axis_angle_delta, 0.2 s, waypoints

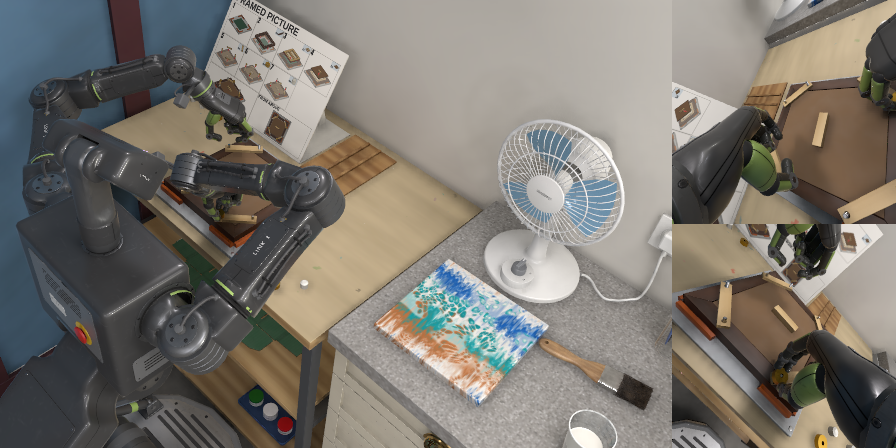R 356 117 63, 0 0 -100, 97 26 0, 14, tips 6 32 123, 24 59 124, 7 63 125, -10 40 59, -21 39 54. L 490 242 115, 0 0 -100, -68 73 0, 17, tips 16 -24 107, 17 -70 108, 6 -43 74, -10 -40 66, -21 -39 60. Base. Camera -358 -825 1191, 55 46 -70, 70 -71 8

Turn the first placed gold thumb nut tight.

right position: 0.0 -0.1 0.0; rotation: -0.02 0.01 -1.00 16.2; gripper: 0.0; thumb: 1.6 3.1 -1.3; index: -0.3 -1.2 -0.4; middle: -0.2 -1.8 -0.8; ring: 0.0 0.1 -0.2; little: 0.0 0.0 -0.1
left position: 0.0 0.0 0.0; rotation: -0.48 -0.85 0.21 0.4; gripper: 1.8; thumb: 0.0 0.0 0.0; index: 0.0 0.0 0.0; middle: 0.0 0.0 0.0; ring: 0.0 0.0 0.0; little: 0.0 0.0 0.0
base: 0.0 0.0 0.0
